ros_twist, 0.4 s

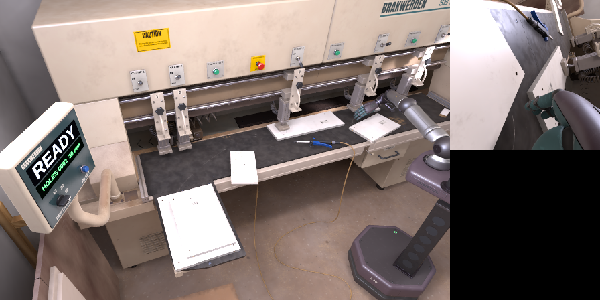R 662 -342 52, 46 -5 -89, 17 98 3, 96, tips 15 -12 123, 21 104 125, 4 106 125, -13 107 122, -28 104 102. Base. Camera -101 1706 1327, 58 -51 -64, -66 -75 0

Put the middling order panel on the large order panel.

twist: {linear: {x: -0.035, y: 0.000, z: -0.065}, angular: {x: 0.00, y: 0.00, z: 0.00}}
gripper: {position: 0.096}
thumb: {thumb_x: 0.000, thumb_y: 0.000, thumb_z: 0.000}
index: {index_x: 0.000, index_y: 0.000, index_z: 0.000}
middle: {middle_x: 0.000, middle_y: 0.000, middle_z: 0.000}
ring: {ring_x: 0.000, ring_y: 0.000, ring_z: 0.000}
little: {little_x: 0.000, little_y: 0.000, little_z: 0.000}
cmd_vel: {linear: {x: 0.000, y: 0.000}, angular: {z: 0.000}}
